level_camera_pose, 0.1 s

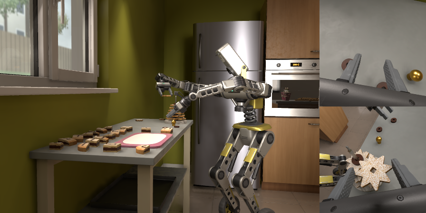R 52 34 2412, 26 65 -72, -94 -1 -35, 73. L 67 168 2057, -72 64 27, 35 0 94, 47. Base. Camera 1072, 0 5 100, 100 -1 0
R513509853526565428406499465073 L517542764428564527535500594047 B500500500

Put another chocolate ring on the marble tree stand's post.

R518503860534564431410500456071 L514546755426564518523500597047
